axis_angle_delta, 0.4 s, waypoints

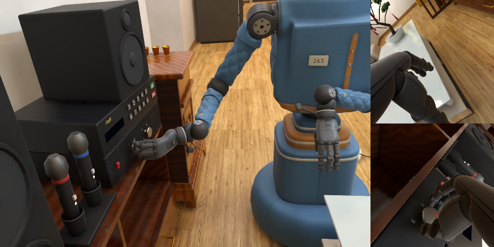R 446 -685 674, -13 -99 -1, 99 -13 -7, 32, tips 17 22 123, 26 70 125, 6 71 125, -14 62 121. L 361 -56 580, 0 0 -100, -100 0 0, 96, tips 17 13 122, 29 -106 123, 6 -107 125, -18 -107 121. Camera 1349 -323 1226, -88 -18 -45, -15 98 -10

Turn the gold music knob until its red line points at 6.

right position: -0.1 -0.1 -0.1; rotation: -0.15 -0.99 -0.01 35.6; gripper: 1.7; thumb: 0.1 1.8 -0.4; index: -0.1 -1.4 -0.4; middle: 0.0 -1.0 -0.3; ring: 0.0 0.0 0.0
left position: 0.0 0.0 0.0; rotation: -0.62 -0.78 0.09 0.1
